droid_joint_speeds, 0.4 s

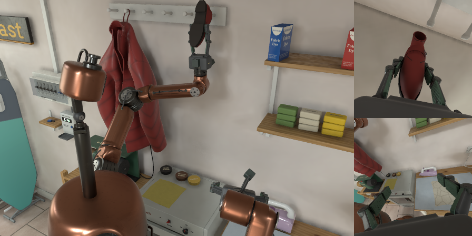R joints 61 64 5 98 -73 91 -6, 501 -215 514, 44 75 -49, 84 -53 -6, 138. L joints 138 72 -112 86 130 82 -77, 543 359 964, -3 3 100, -68 73 -5, 63. Torso joints 467. Camera 96 -945 1181, 22 87 -43, 97 -26 -2

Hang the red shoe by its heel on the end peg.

[-0.01, 0.00, 0.00, 0.00, 0.00, 0.00, 0.00, 0.00, -0.15, -0.07, -0.02, -0.31, -0.12, 0.02, 0.21, 0.63, 0.002]
